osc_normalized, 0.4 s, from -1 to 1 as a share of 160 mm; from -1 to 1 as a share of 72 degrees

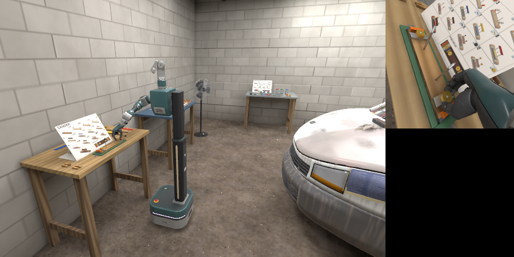R 454 158 43, -1 1 -100, 79 62 0, 19, tips 15 30 124, 24 65 125, 6 64 125, -10 40 64, -21 39 58. Base. Camera -758 1650 768, 29 -90 -33, -95 -31 0

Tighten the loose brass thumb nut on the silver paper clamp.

[-0.002, 0.001, -0.002, -0.002, 0.000, -0.167, 0.94, 0.000, 0.000, 0.000, 0.001, -0.006, -0.001, -0.006, -0.009, -0.004, 0.001, -0.001, -0.021, 0.002, 0.004, -0.015, 0.000, 0.000, 0.000]
